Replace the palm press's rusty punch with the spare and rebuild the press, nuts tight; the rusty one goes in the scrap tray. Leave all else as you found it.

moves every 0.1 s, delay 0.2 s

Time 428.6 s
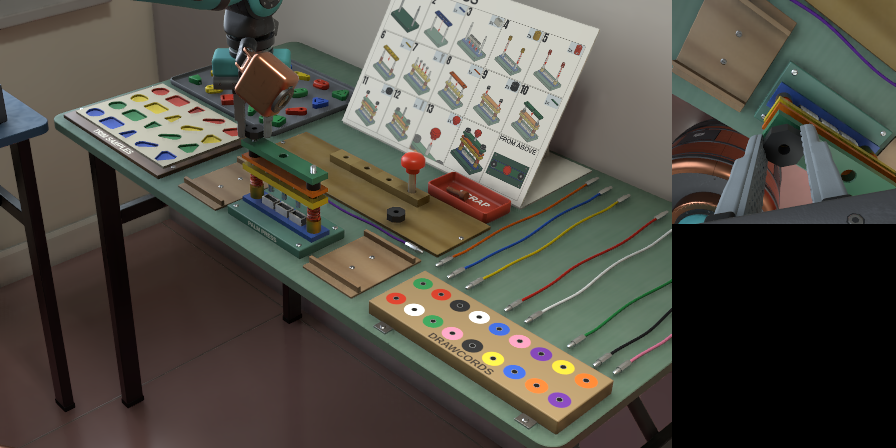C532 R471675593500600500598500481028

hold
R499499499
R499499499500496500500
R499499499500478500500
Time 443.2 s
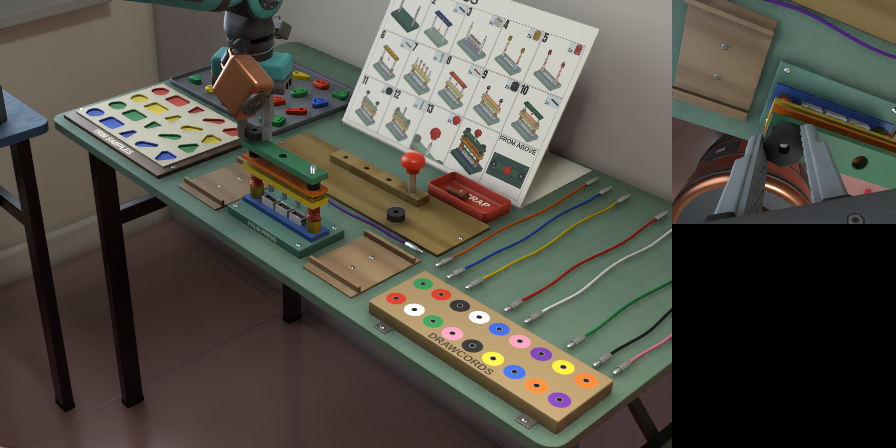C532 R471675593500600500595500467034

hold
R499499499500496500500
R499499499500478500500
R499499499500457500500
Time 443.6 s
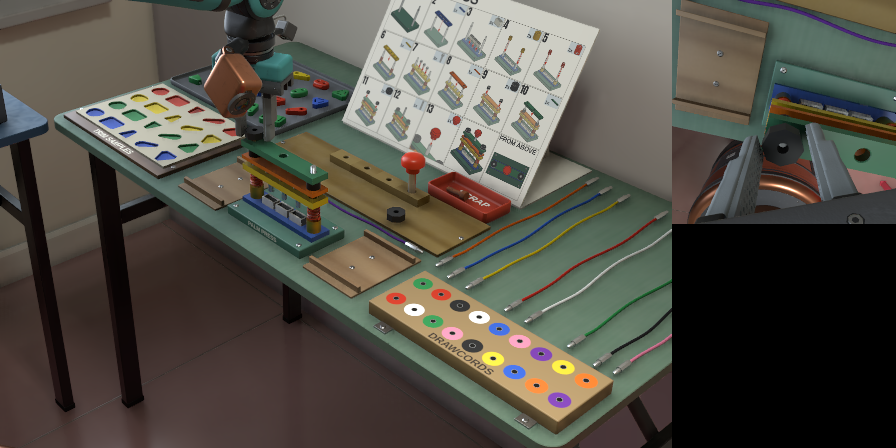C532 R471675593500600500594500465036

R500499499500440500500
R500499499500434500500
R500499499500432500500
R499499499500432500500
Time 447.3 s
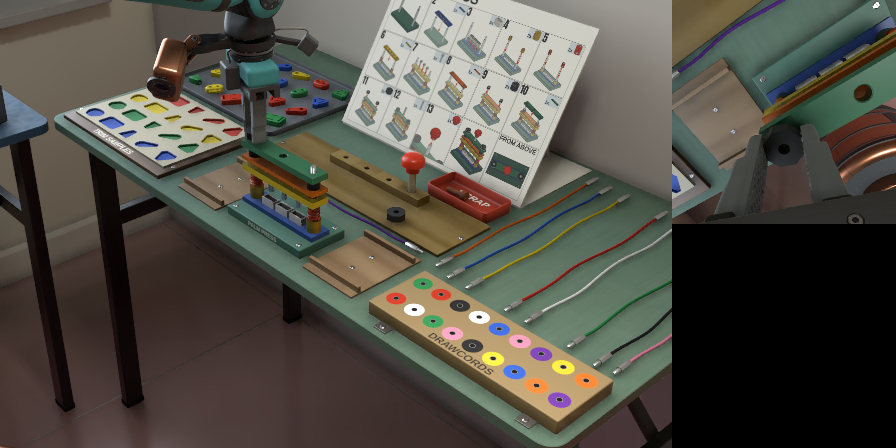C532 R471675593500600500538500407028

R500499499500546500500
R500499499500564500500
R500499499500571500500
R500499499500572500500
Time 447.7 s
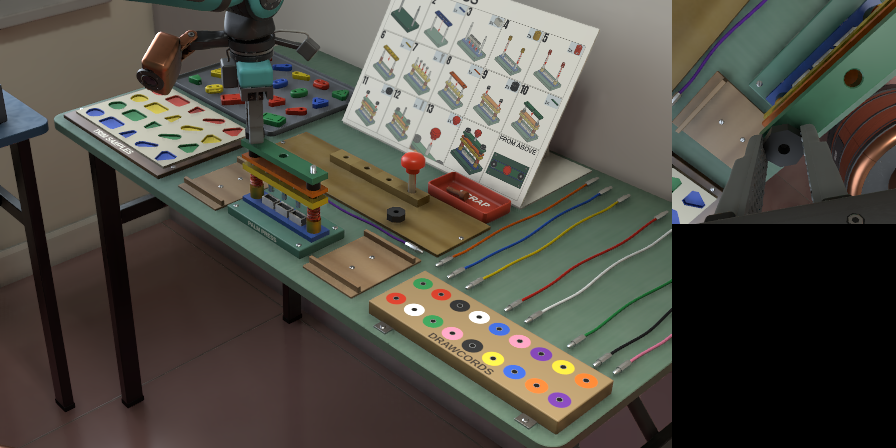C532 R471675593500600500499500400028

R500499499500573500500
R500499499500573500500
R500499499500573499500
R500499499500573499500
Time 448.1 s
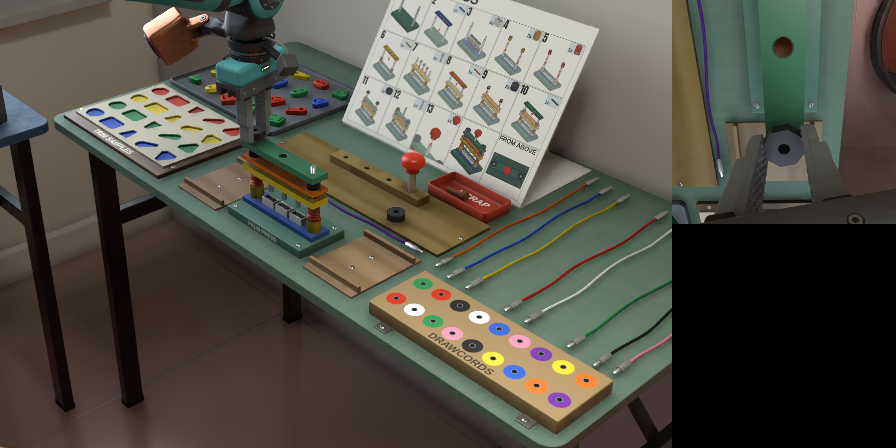C532 R471675593500600500425500433028

R500499499500573499500
R500499499500573499500
R500499499500573499500
R500499499500573499500
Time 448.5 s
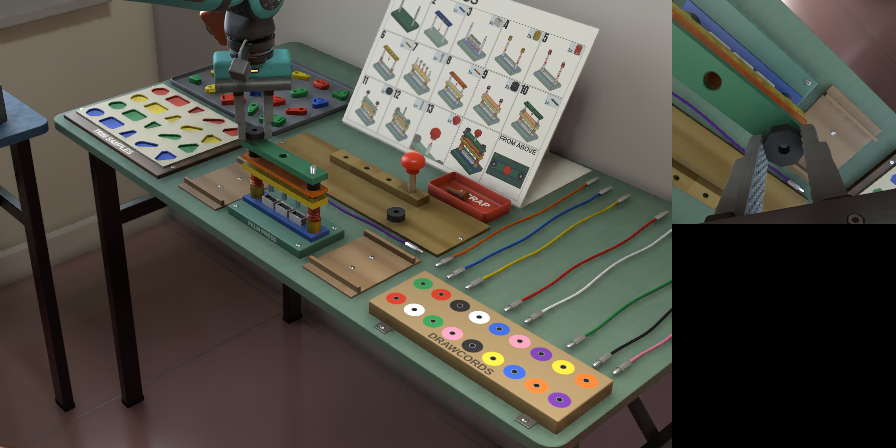C532 R471675593500600500401500511028

R500499499500573499500
R500499499500573499500
R500499499500573499500
R500499499500573499500
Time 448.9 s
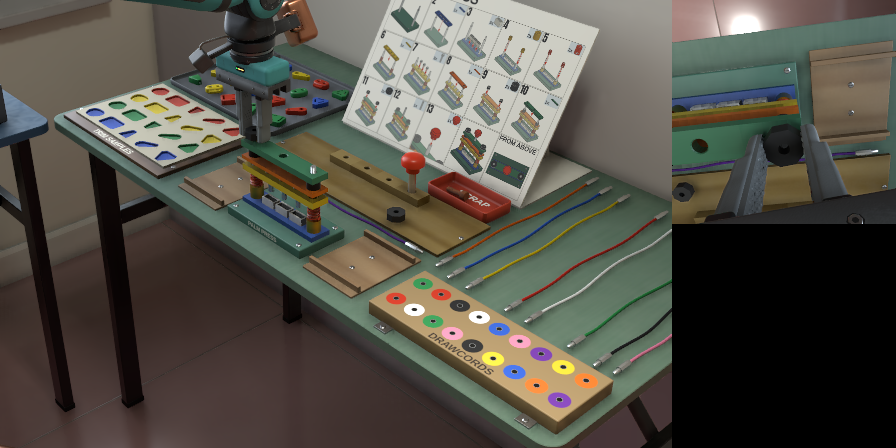C532 R471676593500600500441500581028

R500499499500573499500
R500499499500574500500
R500499499500574500500
R500499499500573500500
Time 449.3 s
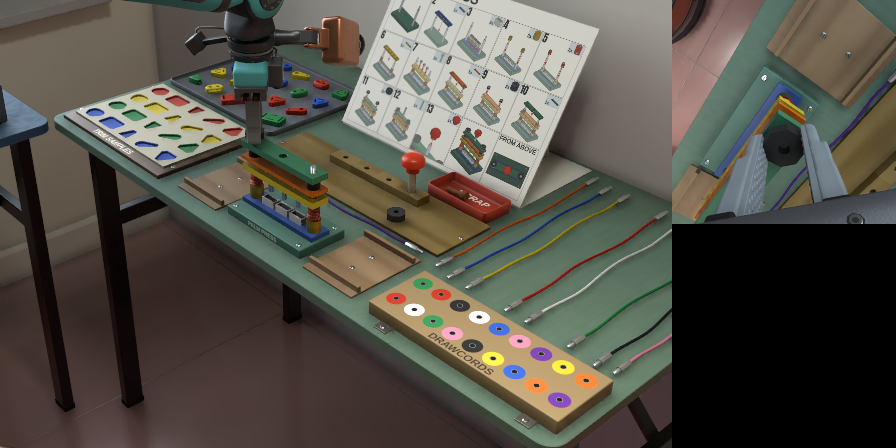C532 R471676593500600500520500598028

R500499499500573500500
R500499499500573500500
R500499499500573500500
R500499499500573500500
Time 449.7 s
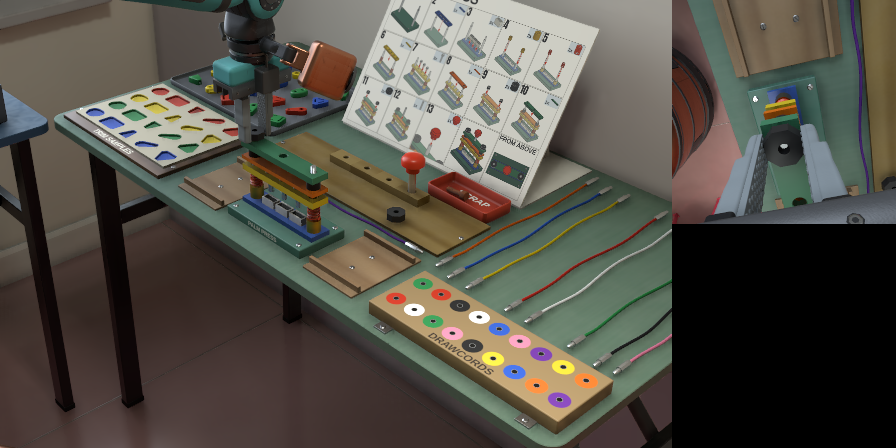C532 R471676593500600500587500550028

R500499499500570500500
R500499499500552500500
R500499499500530500510
R500499499500512500508
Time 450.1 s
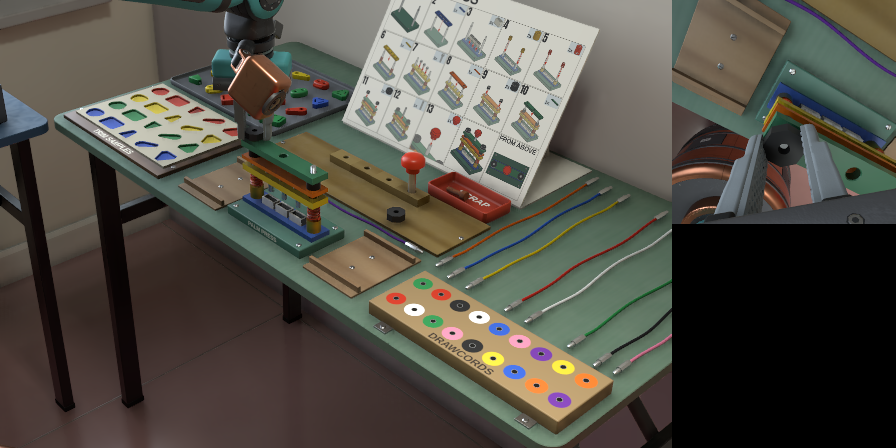C532 R471676593500600500597500474028

hold
hold
R499498499500496500500
R499498499500477500500
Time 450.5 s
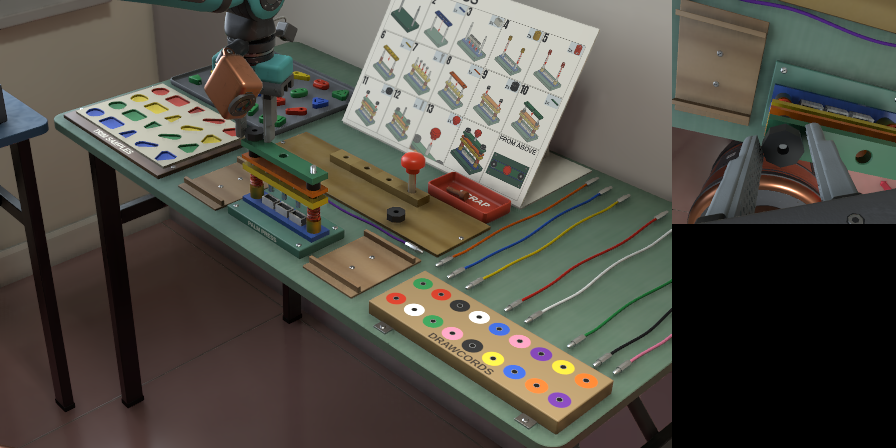C532 R471676593500600500593500464036

R499498499500456500500
R500499499500439500500
R500499499500432500500
R500499499500430500500
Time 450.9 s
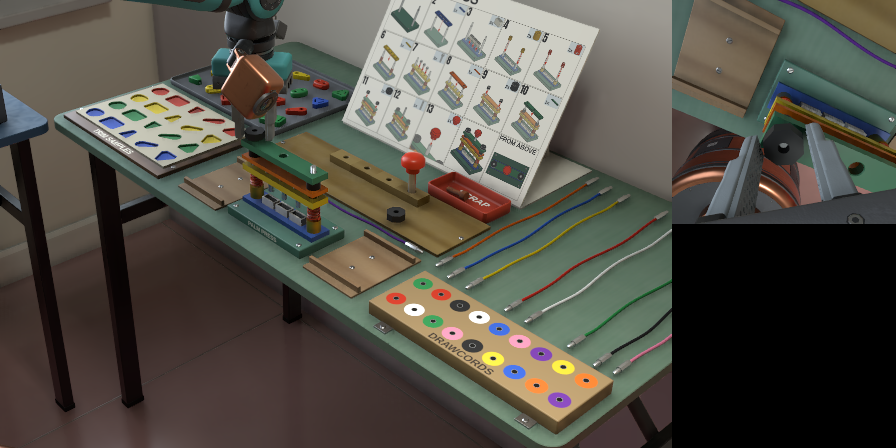C532 R471676593500600500600500501036

R499499499500429500500
R499499499500429499500
R499499499500429499500
R500498499500430500500
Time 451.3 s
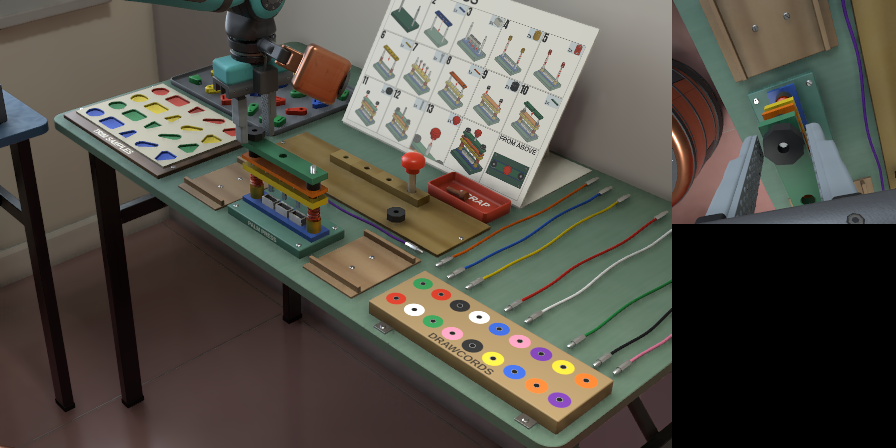C532 R471676593499600499568501573036

R500498499500430500500
R500499500501430500500
R499499500501429500500
R499499499501429500500
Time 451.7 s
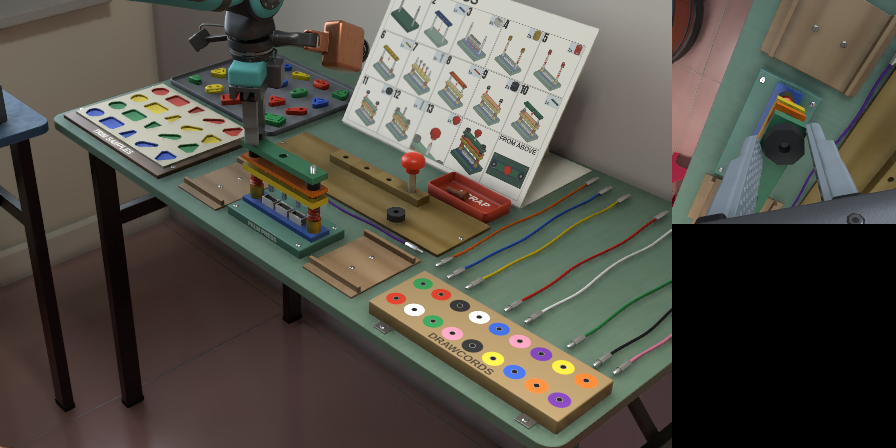C532 R471676593500600499495501600036

R499499499500429500500
R500499499500430501500
R500499499500430501500
R500499499500430501500
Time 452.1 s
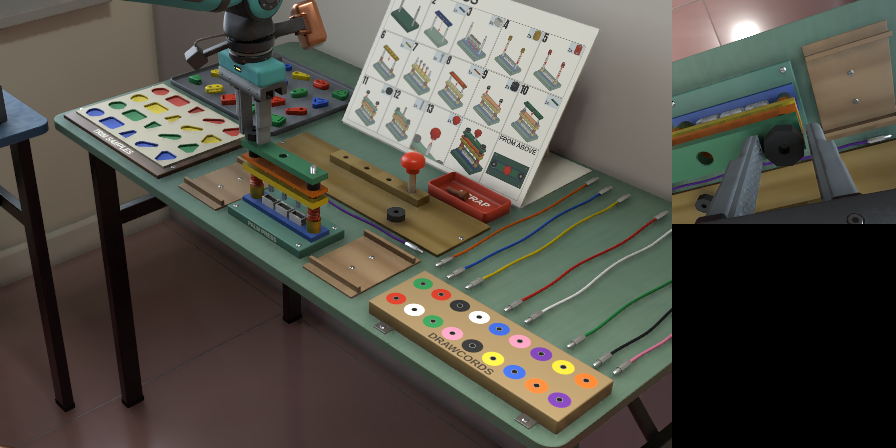C532 R471676593501600499424501565036

R500498499500430501500
R499498499500430500500
R500498499500430500500
R499499499500429501500
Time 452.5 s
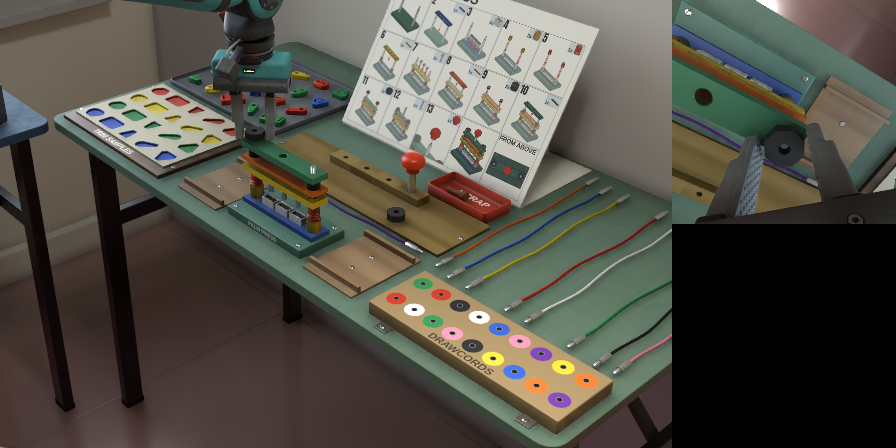C532 R471676593500600499400500491036

R500499499500429501500
R500499499499429501500
R500499499500430500500
R499499499499430500500
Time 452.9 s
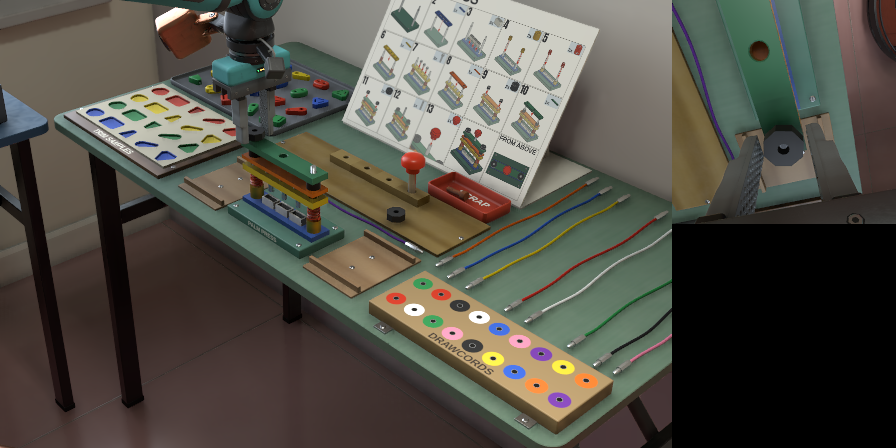C532 R471676593500600500438500421036

R499499500500430500500
R499499500499430500500
R500499500499433500500
R500499499499452500500
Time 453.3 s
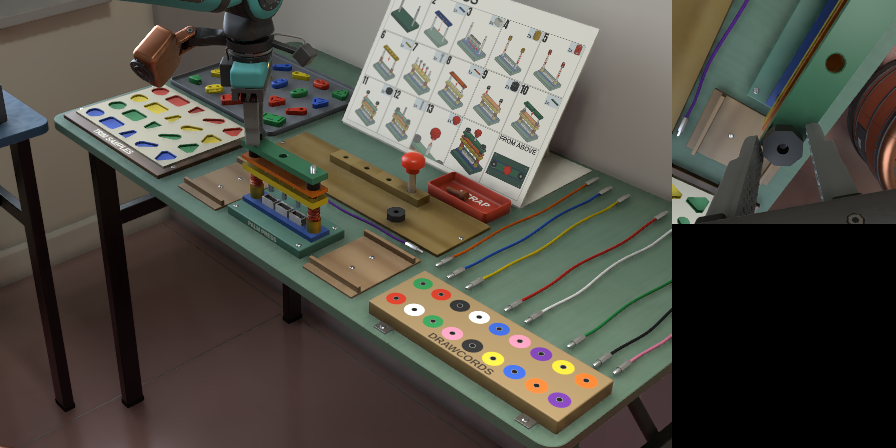C532 R471676593500600500514500401036

hold
R499499499500491500500
hold
R499498499500500500500
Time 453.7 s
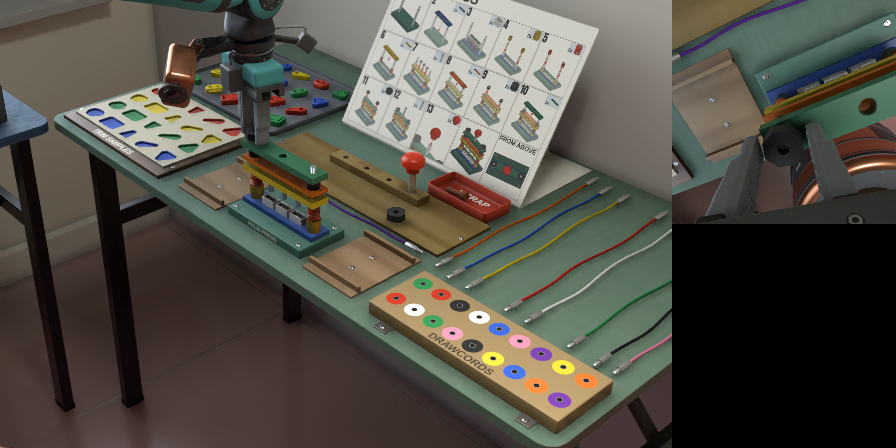C532 R471676593500600500553500415036

R500498499
R500498499500500500479
R500499499500500500500
hold
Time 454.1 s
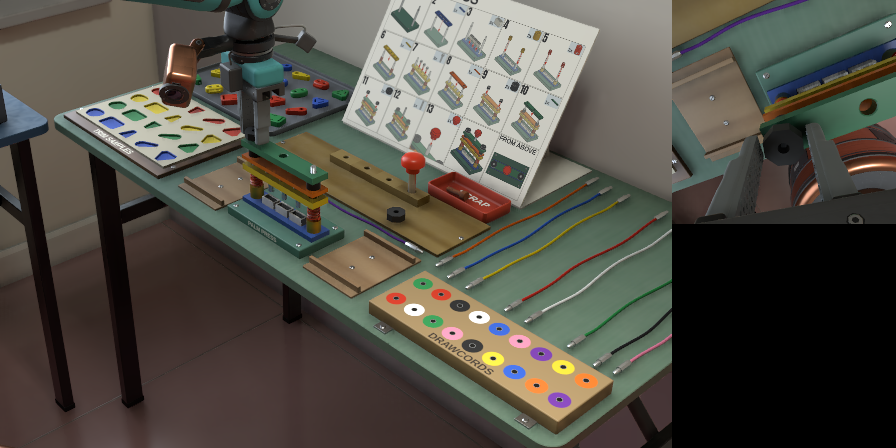C532 R471676593500600500554500416029

hold
R500499499500512500500
R500499499500532500500
R500499499500552500500
R500499499500564500500
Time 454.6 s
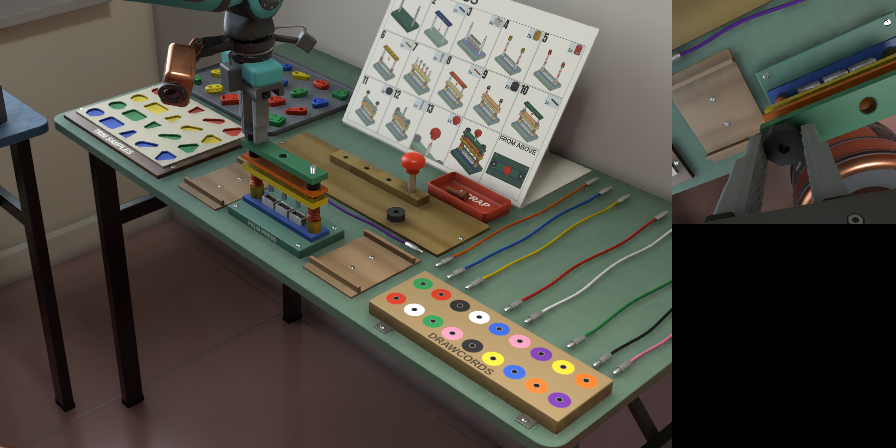C532 R471676593500600500544500410028

R500499499500567500500
R500499499500568500500
R500499499500568499500
R500499499500568499500
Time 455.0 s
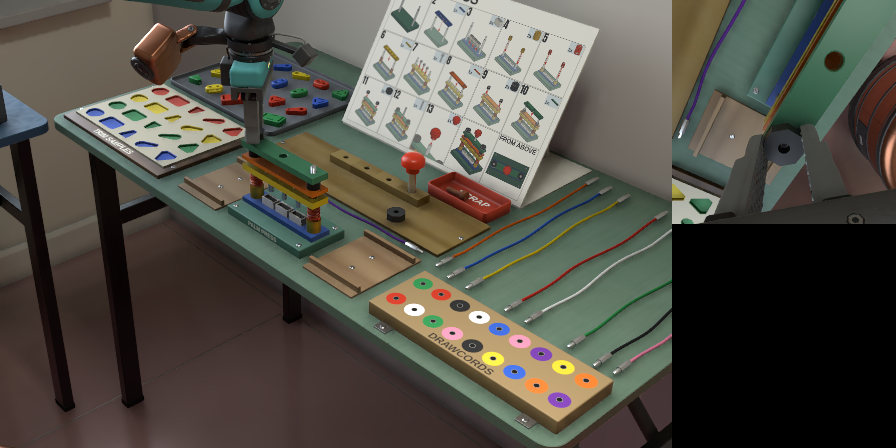C532 R471676593500600500472500404028

R500499499500568499500
R500499499500568499500
R500499499500568499500
R500499499500568499500
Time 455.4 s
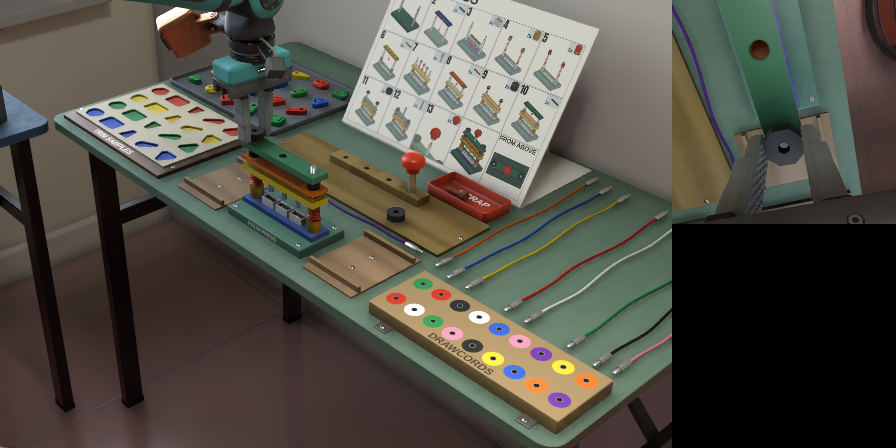C532 R471676593500600500413499451028

R500499499500568499500
R500499499500568499500
R500499499500568499500
R500499499500568499500
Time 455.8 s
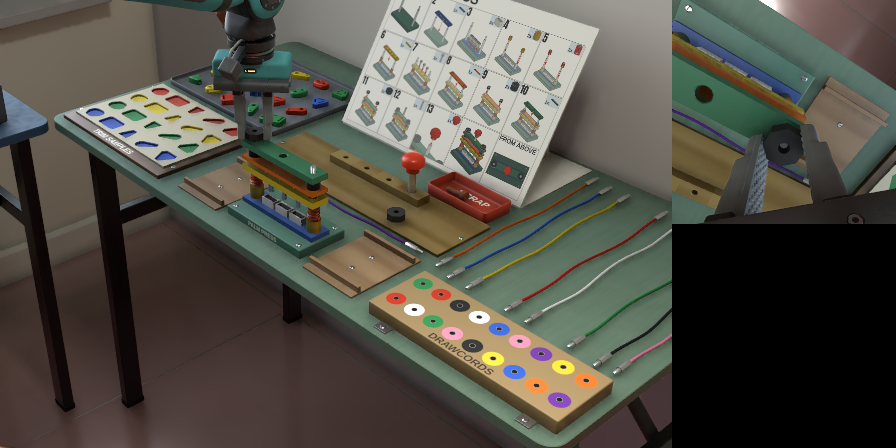C532 R471676593499600500404499527028

R500499499500568499500
R500499499500568499500
R500499499500568499500
R500499499500568499500
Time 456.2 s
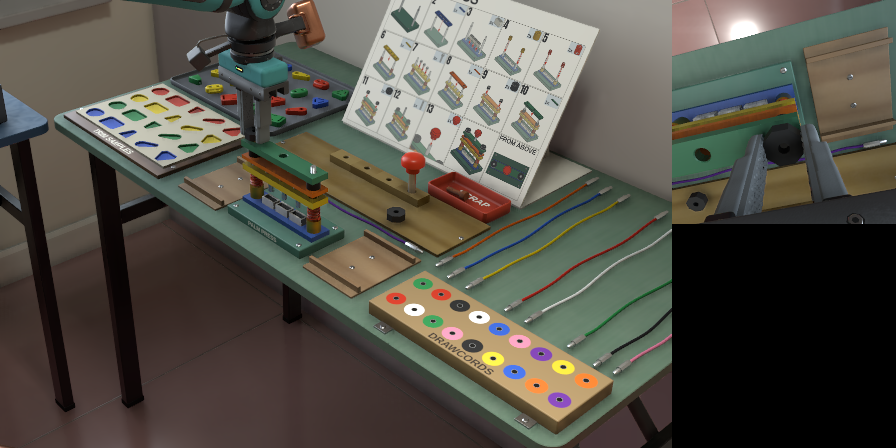C532 R471676593499600500450500587028

R500499499499567499500
R500499499499567499500
R500499499499560499500
R500499499499546500500
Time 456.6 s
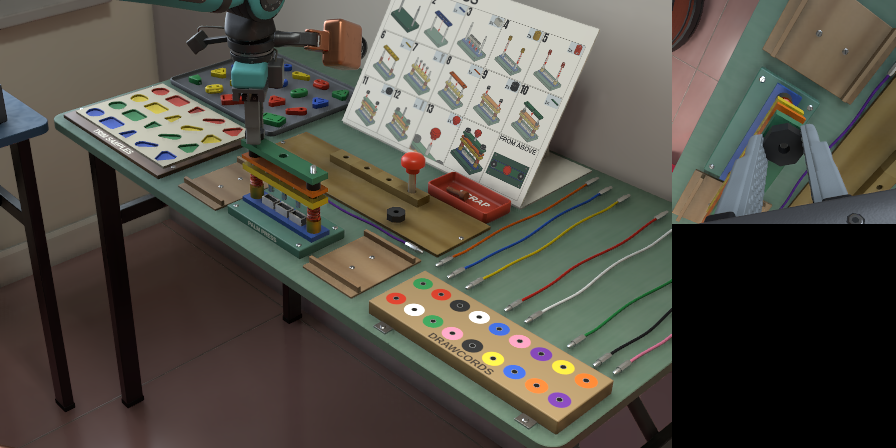C532 R471676593500600501525500597028

R500499499499532500500
R500499499499524500500
R500499499499522500500
R500499499499521500500
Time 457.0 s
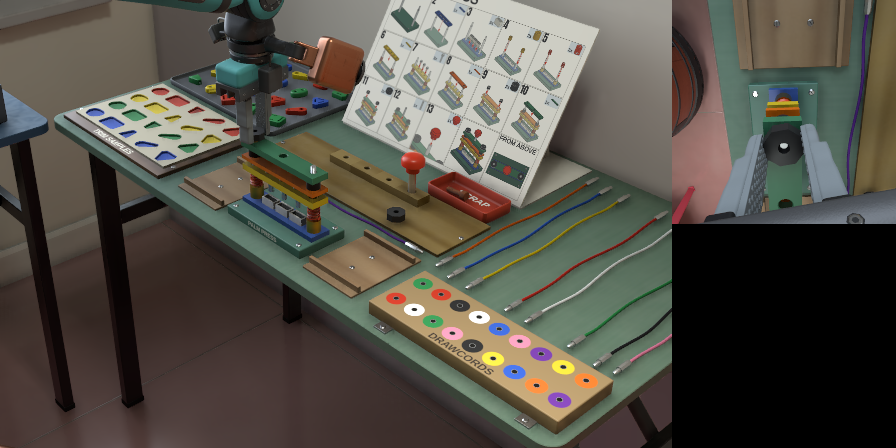C532 R471676593500600501565500576028

R500499499499521500500
R500499499499521500500
R500499499500522500500
R500499499500522500500
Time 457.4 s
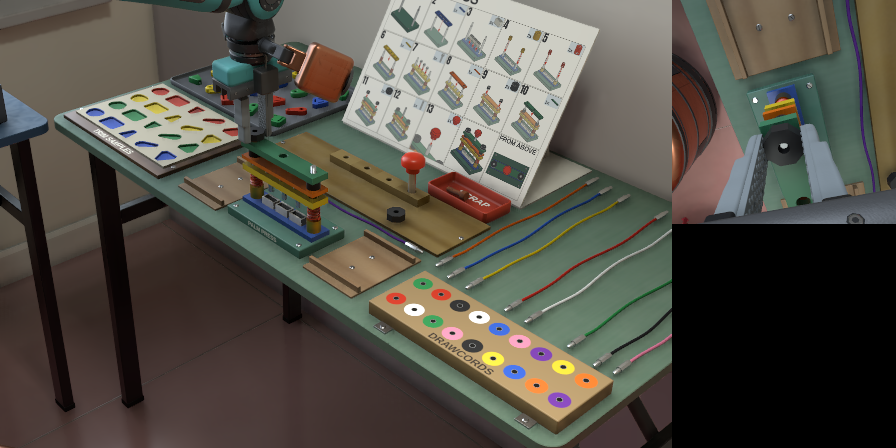C532 R471676593500600500581500558028

R500499499500520500500
R500499499500516500500
R500499499500497500500
hold
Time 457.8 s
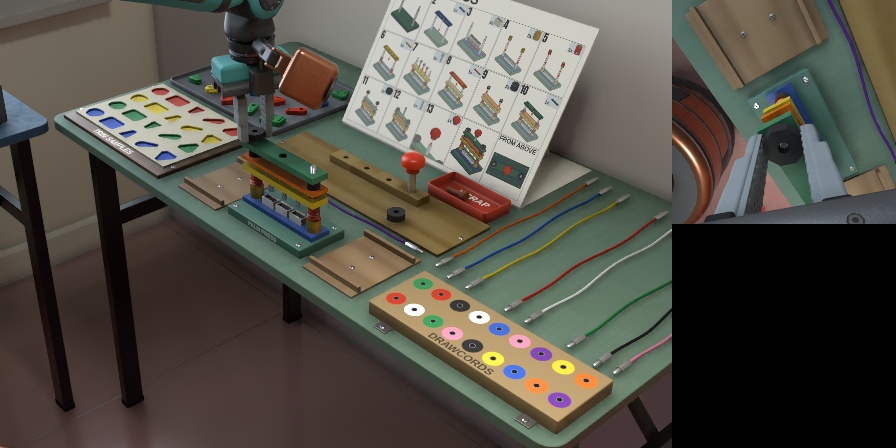C532 R471676593500600500592500540028

hold
hold
hold
R500499499500498500514
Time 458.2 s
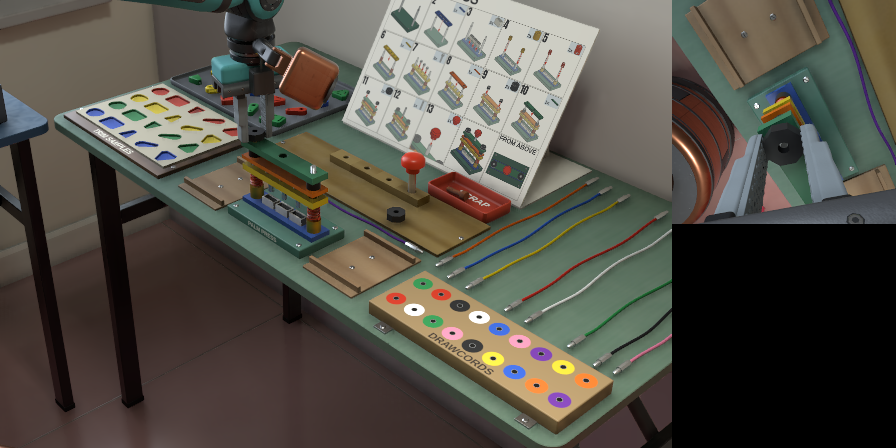C532 R471676593500600500590500544028

hold
hold
hold
R499496499
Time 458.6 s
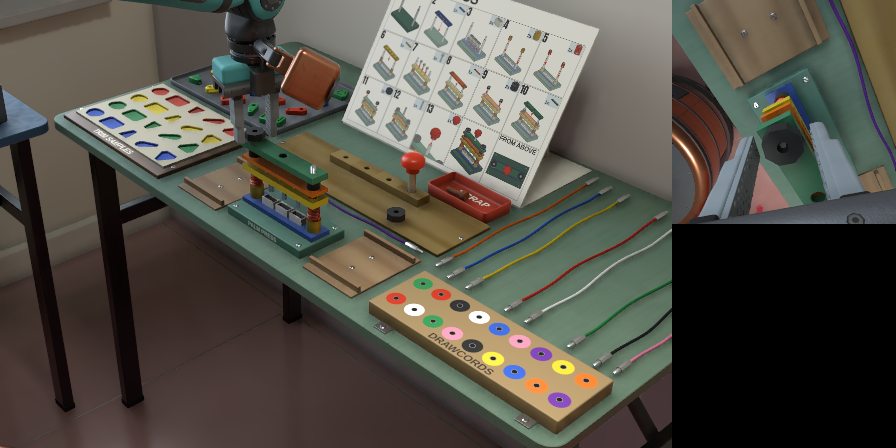C532 R471676593500600500589500546042

R499487499
R503478499500495500500
R517477496500479500500
R532484493500460500500
R545494490500445500500
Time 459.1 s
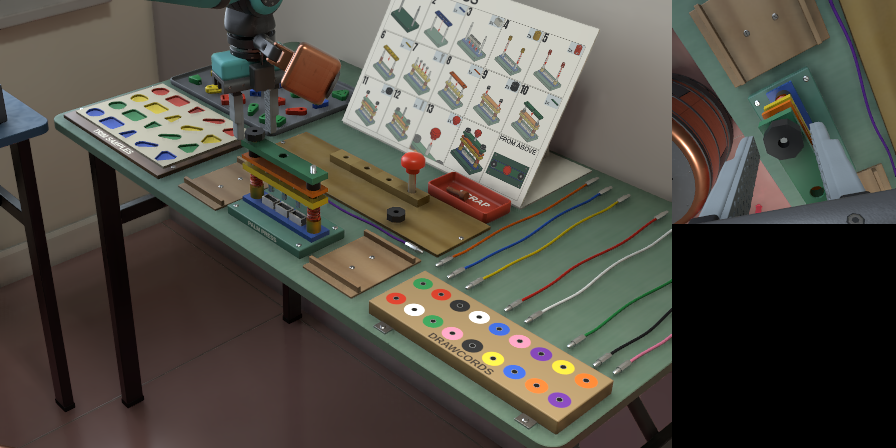C532 R471672593500600500588500548042

R550499489500438500503
R551501489501435500500
R551502488501434500500
R552502489501434499500
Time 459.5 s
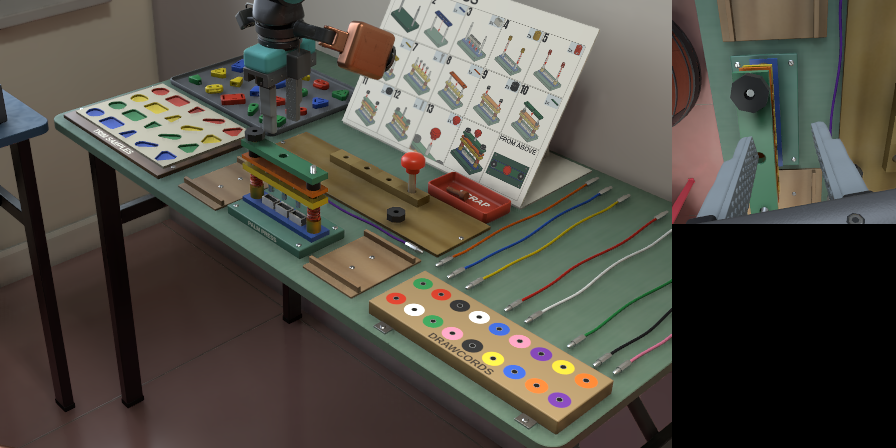C532 R486670590499600499545501589045

R552503488500435499500
R552502488500435499500
R551503488500435500500
R548505489500434500500
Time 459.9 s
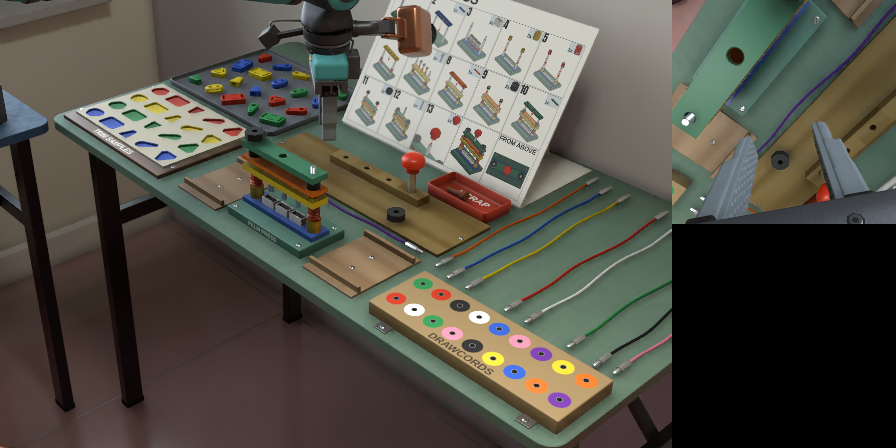C532 R503671587500600500472500596045

R544509490500433500500
R536514492501432500500
R528520494500432500500
R519526496500432500500
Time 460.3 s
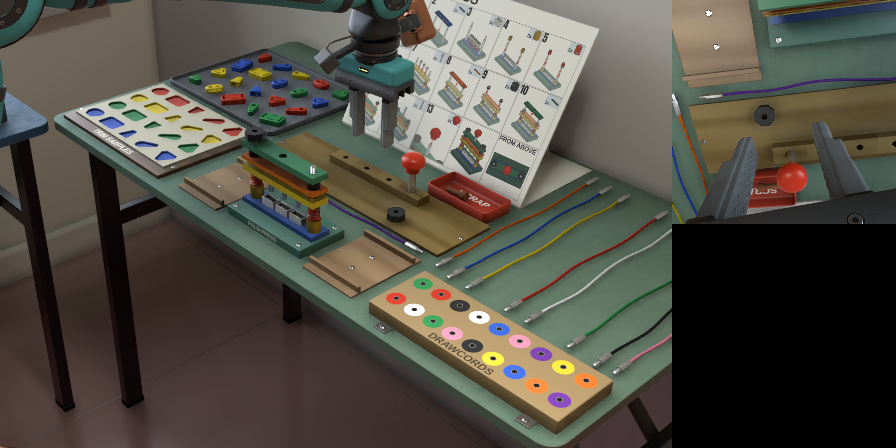C532 R519673584500600500414500551045

R510531498500432500500
R504536498500435500500
R500540499500440500500
R499540499500456500500
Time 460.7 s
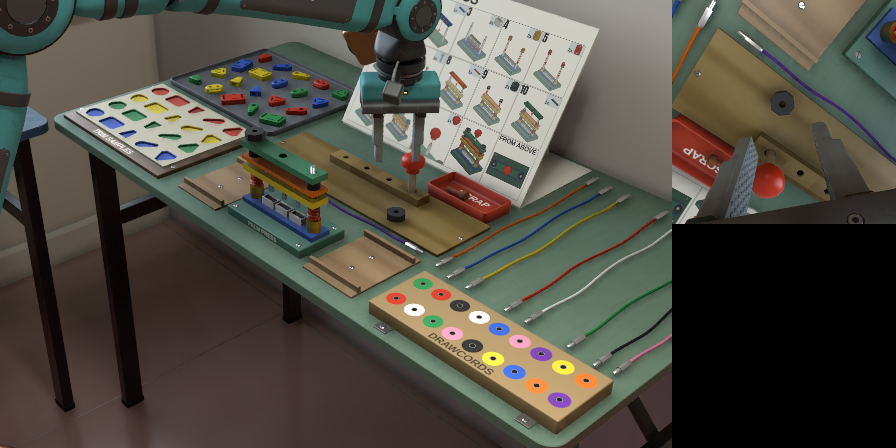C532 R525682582500600500403500476045

R500536500500475500500
R499525500
hold
hold
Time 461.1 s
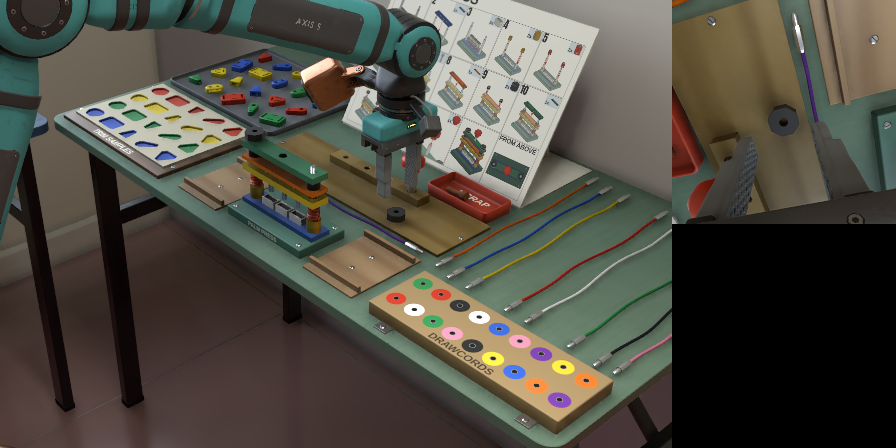C532 R525695582500600500425500434045

hold
R499508500
R500517501
R500522501
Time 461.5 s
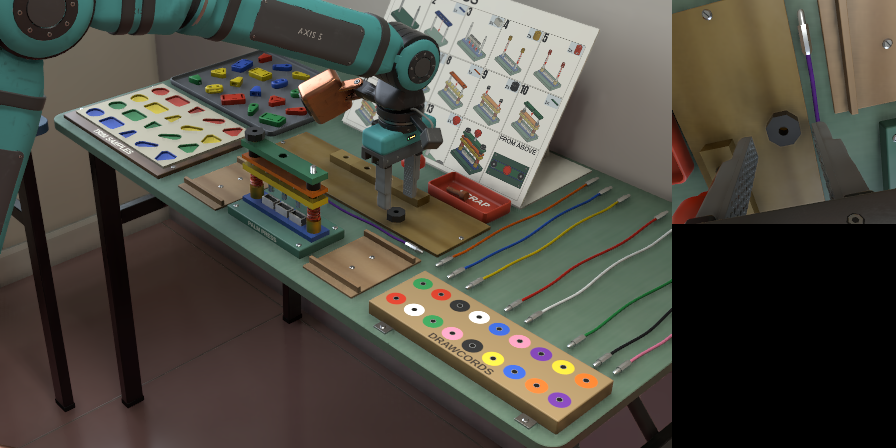C532 R525697582500600500425500433045

R500520501
R499512500
hold
hold
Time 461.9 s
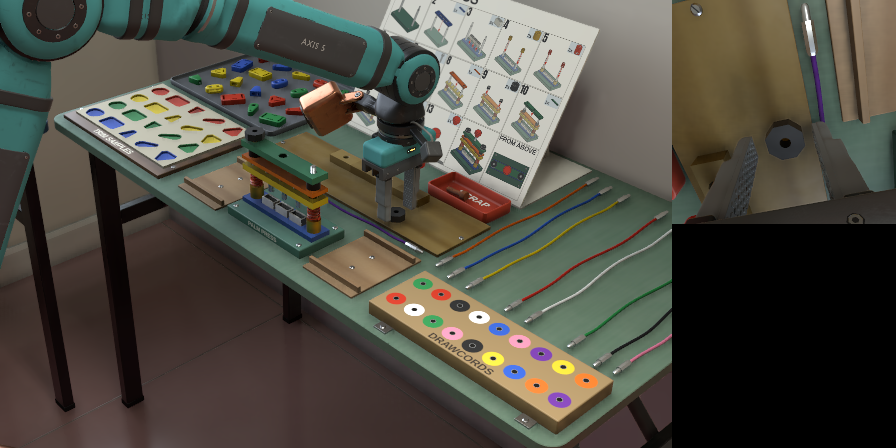C532 R525704583500600500425500434045

hold
hold
R499498500500500500470
hold
hold
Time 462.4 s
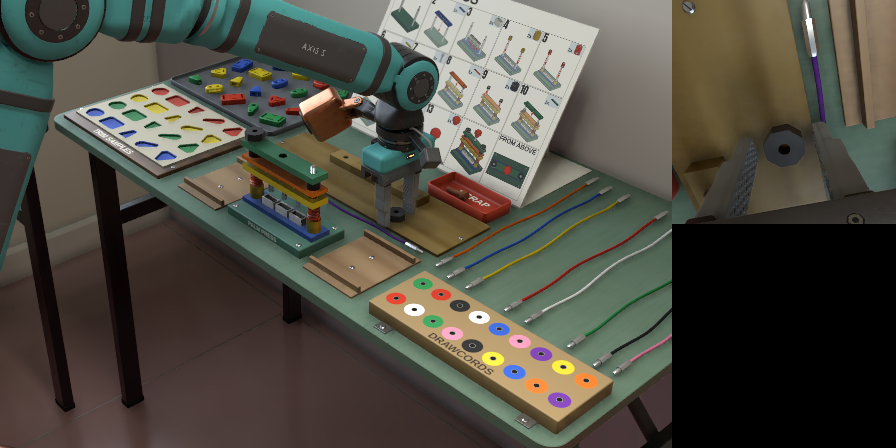C532 R525705583500600500425500434045

R500499499
R500493499
R500484499
R499468500
